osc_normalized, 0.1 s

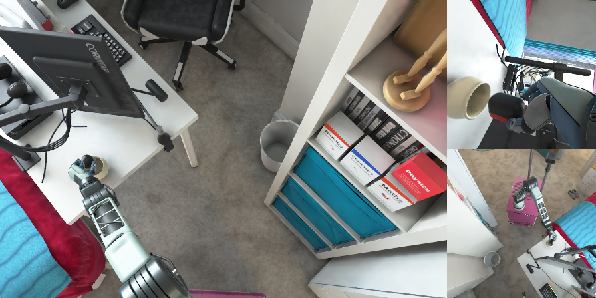R 800 416 877, 83 2 -55, 6 99 13, 24, tips 13 13 105, 13 62 105, 5 38 52, -9 36 47, -18 35 43. Camera 465 -88 2072, 32 3 -95, 4 -100 -2

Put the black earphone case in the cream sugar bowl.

[0.009, 0.005, -0.035, -0.013, 0.013, 0.006, 0.77, 0.000, 0.000, 0.000, 0.000, 0.000, 0.000, 0.000, 0.000, 0.000, 0.000, 0.000, 0.000, 0.000, 0.000, 0.000]
